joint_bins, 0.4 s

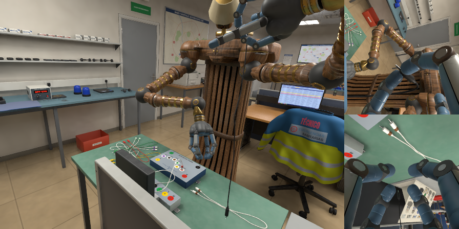R joints 14 64 -98 117 36 -73 8, 509 242 189, 33 45 -83, -22 89 40, 37, tips 0 -29 179, 28 0 179, 0 28 179, -28 0 178. L joints 61 90 -57 65 158 -106 143, 648 389 756, -20 -96 -22, 40 -28 87, 5, tips 0 12 161, 123 0 174, -1 -12 162, -115 0 177. Torso joints 395. Base. Camera 1219 665 661, -70 -65 -30, -69 72 5

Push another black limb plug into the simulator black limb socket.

128 126 126 127 124 133 125 49 128 128 128 128 128 128 128 128 128 128 128 128 127 130 129 126 129 127 129 0 127 133 133 128 128 129 129 119 136 130 128 130 128 128 128 128
